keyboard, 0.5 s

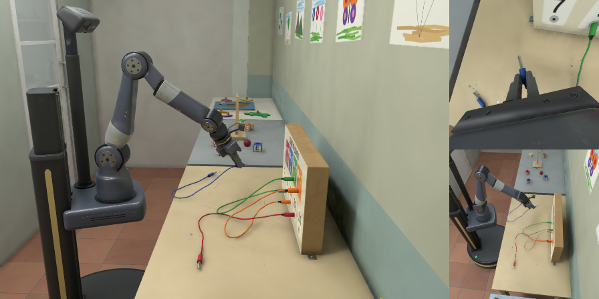R 62 502 1486, 48 84 25, 47 0 -88, 12. Base. Camera 612, 0 29 96, 100 -1 0

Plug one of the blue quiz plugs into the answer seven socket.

> d76 f25 s24 e20 x12
